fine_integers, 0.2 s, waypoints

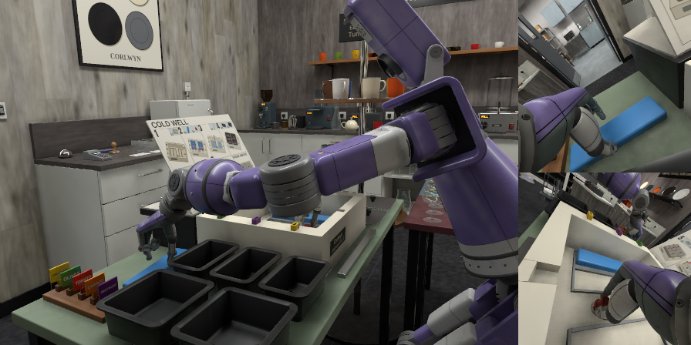R 393 24 49, 2 5 -100, 50 86 5, 8, tips 15 29 124, 16 59 126, 7 45 63, -10 43 55. L 648 371 47, 0 0 -100, -99 -13 0, 30, tips 15 -16 125, 15 -78 126, 6 -43 74, -10 -40 66. Base. Camera 2 1008 426, 48 -86 -19, -88 -48 -2
39267,2352,4897,8189,30246,820,784,1495,2917,12448,1565,5902,12589,652,4500,6308,-1015,4333,5537,64790,37076,4651,-23636,20665,-16,2994,1507,-1590,12453,1509,-7830,12553,600,-4338,7419,-986,-4031,6641,0,0,0

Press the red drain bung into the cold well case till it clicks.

39227,2313,4869,8193,30258,793,1182,1495,2567,12447,1520,6353,12587,649,4503,6407,-1012,4288,5576,64835,37098,2814,-23520,20473,-268,1453,1507,-1968,12452,1510,-7320,12557,602,-4340,7430,-1009,-4028,6606,7,-1,-1
